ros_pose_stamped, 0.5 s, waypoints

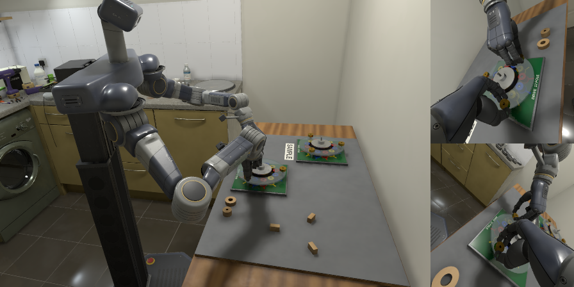R 445 -59 74, 0 -1 -100, 11 99 -1, 17, tips 15 32 124, 24 65 125, 5 62 124, -10 40 61, -21 40 55. L 481 86 74, -1 1 -100, -52 86 1, 17, tips 16 -31 124, 24 -62 125, 6 -64 124, -9 -40 60, -21 -40 54. Base. Camera 345 -1016 707, -1 89 -45, 100 -2 -6
right_pose: {position: {x: 0.4447, y: -0.0591, z: 0.0744}, orientation: {x: 0.056, y: 0.998, z: -0.005, w: 0.001}}
right_gripper: {position: 0.0165}
right_thumb: {thumb_x: 0.0150, thumb_y: 0.0320, thumb_z: 0.1238}
right_index: {index_x: 0.0240, index_y: 0.0647, index_z: 0.1251}
right_middle: {middle_x: 0.0054, middle_y: 0.0624, middle_z: 0.1243}
right_ring: {ring_x: -0.0099, ring_y: 0.0397, ring_z: 0.0609}
right_little: {little_x: -0.0213, little_y: 0.0397, little_z: 0.0548}
left_pose: {position: {x: 0.4810, y: 0.0857, z: 0.0743}, orientation: {x: 0.269, y: -0.963, z: -0.004, w: 0.003}}
left_gripper: {position: 0.0171}
left_thumb: {thumb_x: 0.0159, thumb_y: -0.0309, thumb_z: 0.1237}
left_index: {index_x: 0.0236, index_y: -0.0623, index_z: 0.1251}
left_middle: {middle_x: 0.0064, middle_y: -0.0637, middle_z: 0.1244}
left_ring: {ring_x: -0.0094, ring_y: -0.0403, ring_z: 0.0601}
left_little: {little_x: -0.0206, little_y: -0.0400, little_z: 0.0543}
base: {forward: 0.0000, left: 0.0000, turn_left: 0.000}

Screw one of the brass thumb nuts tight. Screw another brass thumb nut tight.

right_pose: {position: {x: 0.4446, y: -0.0575, z: 0.0753}, orientation: {x: 0.513, y: 0.858, z: -0.001, w: 0.001}}
right_gripper: {position: 0.0015}
right_thumb: {thumb_x: 0.0178, thumb_y: 0.0519, thumb_z: 0.1167}
right_index: {index_x: 0.0224, index_y: 0.0562, index_z: 0.1228}
right_middle: {middle_x: 0.0054, middle_y: 0.0555, middle_z: 0.1215}
right_ring: {ring_x: -0.0098, ring_y: 0.0408, ring_z: 0.0573}
right_little: {little_x: -0.0211, little_y: 0.0417, little_z: 0.0512}
left_pose: {position: {x: 0.4818, y: 0.0854, z: 0.0747}, orientation: {x: -0.154, y: -0.988, z: -0.001, w: 0.003}}
left_gripper: {position: 0.0019}
left_thumb: {thumb_x: 0.0166, thumb_y: -0.0490, thumb_z: 0.1178}
left_index: {index_x: 0.0220, index_y: -0.0529, index_z: 0.1222}
left_middle: {middle_x: 0.0058, middle_y: -0.0561, middle_z: 0.1214}
left_ring: {ring_x: -0.0100, ring_y: -0.0408, ring_z: 0.0574}
left_little: {little_x: -0.0211, little_y: -0.0412, little_z: 0.0512}
base: {forward: -0.0001, left: 0.0001, turn_left: 0.000}
